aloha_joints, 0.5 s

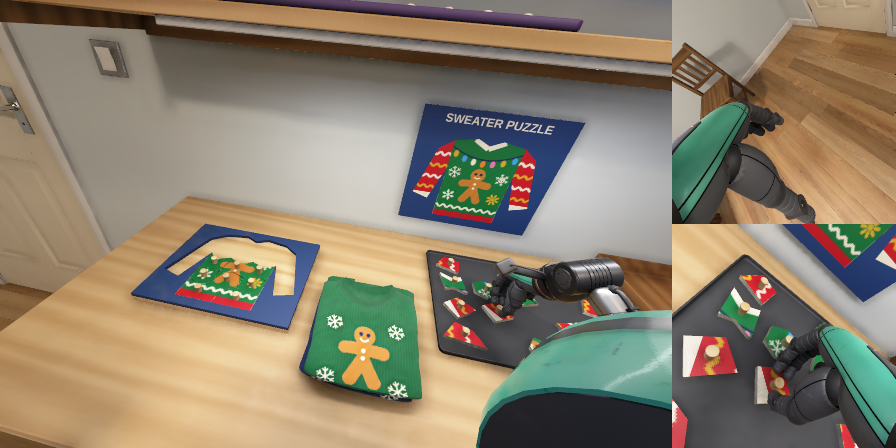R joints -34 29 60 118 42 -71 18, 256 -615 33, 0 0 -100, 71 -71 0, 20, tips 15 29 124, 24 65 125, 7 64 126, -10 40 66, -22 39 60. L joints -16 36 65 132 54 -99 8, 300 520 166, 1 -1 -100, -91 -41 0, 96, tips 15 12 123, 21 -106 124, 4 -106 125, -13 -107 122, -28 -104 102. Torso joints 225. Base. Head -34 27. Camera 142 -51 494, 66 -50 -56, -55 -83 8
[-0.280, 0.622, 1.135, 2.302, 0.938, -1.735, 0.145, 1.00, 0.015, 0.012, 0.123, 0.021, -0.106, 0.124, 0.004, -0.106, 0.125, -0.013, -0.107, 0.122, -0.028, -0.104, 0.102, -0.601, 0.506, 1.054, 2.065, 0.735, -1.237, 0.317, 0.21, 0.015, 0.029, 0.124, 0.024, 0.065, 0.125, 0.007, 0.064, 0.126, -0.010, 0.040, 0.066, -0.022, 0.039, 0.060, 0.225, 0.000, 0.000, 0.000, -0.595, 0.469]

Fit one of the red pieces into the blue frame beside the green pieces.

[-0.280, 0.622, 1.135, 2.303, 0.938, -1.735, 0.146, 1.00, 0.015, 0.012, 0.123, 0.021, -0.106, 0.124, 0.004, -0.106, 0.125, -0.013, -0.107, 0.122, -0.028, -0.104, 0.102, -0.599, 0.501, 1.044, 2.059, 0.727, -1.226, 0.316, 0.08, 0.015, 0.036, 0.124, 0.024, 0.057, 0.125, 0.007, 0.057, 0.125, -0.009, 0.040, 0.066, -0.021, 0.039, 0.060, 0.225, 0.000, 0.000, 0.000, -0.595, 0.470]
